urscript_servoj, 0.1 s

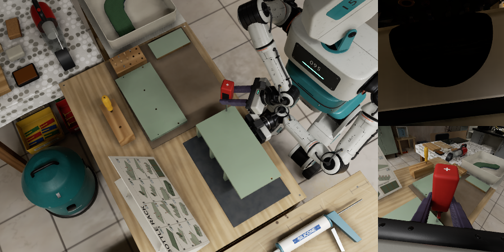R joints 136 -3 -124 114 102 -100 -24, 413 -171 241, 42 -74 -52, -88 -48 -1, 42. L joints 45 10 -105 98 -48 -87 102, 484 -67 59, 98 -21 0, 21 98 0, 16. Torso joints 330. Base. Camera 937 314 1628, -22 -32 -92, -75 66 -5
servoj([2.3667, -0.0500, -2.1595, 1.9826, 1.7838, -1.7502, -0.4194]) # right
rq_move(172) # right
servoj([0.7915, 0.1749, -1.8284, 1.7104, -0.8454, -1.5199, 1.7717]) # left
rq_move(224) # left
set_torso([0.330])
set_base([0.000, 0.000, 0.0000])

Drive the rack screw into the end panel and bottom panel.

servoj([2.3450, -0.0498, -2.1764, 1.9751, 1.7845, -1.7255, -0.3976]) # right
rq_move(191) # right
servoj([0.7924, 0.1753, -1.8258, 1.7152, -0.8450, -1.5219, 1.7687]) # left
rq_move(255) # left
set_torso([0.329])
set_base([0.000, 0.000, 0.0001])
